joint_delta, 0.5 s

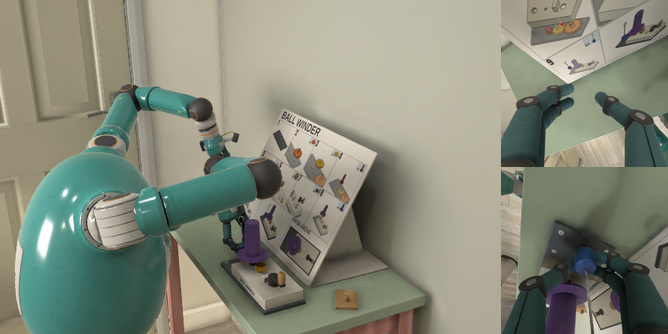R joints 107 23 -85 105 -93 93 -114, 362 23 952, 21 -23 -95, 79 61 2, 21, tips 0 -20 145, 12 21 147, -12 16 146. L joints 98 95 -73 131 -87 81 -54, 393 299 1069, 31 5 -95, -38 -91 -17, 31, tips 0 25 146, 12 -23 147, -12 -23 147. Torso joints 480. Base. Camera -34 -1433 1722, 27 90 -33, 96 -29 -3

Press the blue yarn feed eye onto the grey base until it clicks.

R490515501524481482515485t500522491i500479492m500484493 L500500500500500500500499t500499500i500500500m500499500 B500500500
